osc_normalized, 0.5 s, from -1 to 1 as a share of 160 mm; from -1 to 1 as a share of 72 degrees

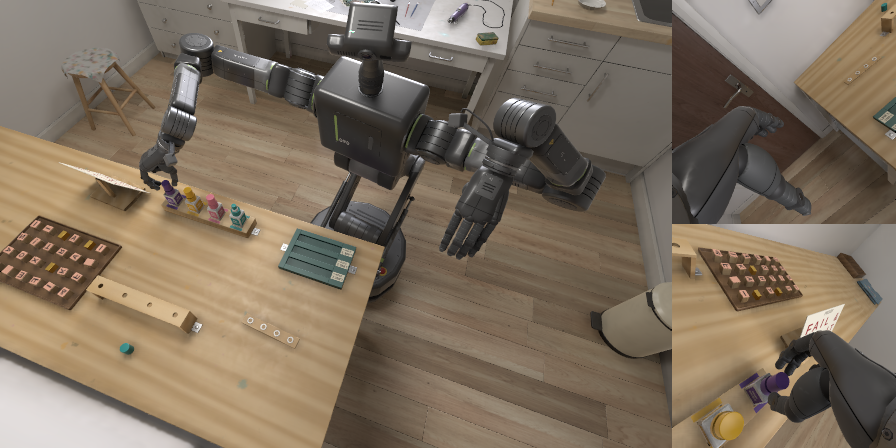R 485 -434 118, 3 1 -100, 64 -77 1, 31, tips 15 23 124, 24 69 125, 6 69 125, -10 40 62, -21 39 55. L 349 351 336, 0 0 -100, -100 0 0, 96, tips 15 12 123, 21 -106 124, 4 -106 125, -13 -107 122, -28 -104 102. Base. Camera 797 314 901, -48 -26 -84, -50 86 2

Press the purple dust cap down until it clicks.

[0.080, -0.087, 0.153, 0.004, 0.034, 0.000, 0.35, -0.001, 0.007, -0.001, 0.000, 0.000, 0.000, 0.000, 0.007, 0.006, 0.001, -0.001, 0.014, -0.002, -0.001, 0.014, -0.002, 0.002, 0.000, 0.000, 0.000, 0.000, -1.00, 0.000, 0.000, 0.000, 0.000, 0.000, 0.000, 0.000, 0.000, 0.000, 0.000, 0.000, 0.000, 0.000, 0.000, 0.000, 0.000, 0.000, 0.000]
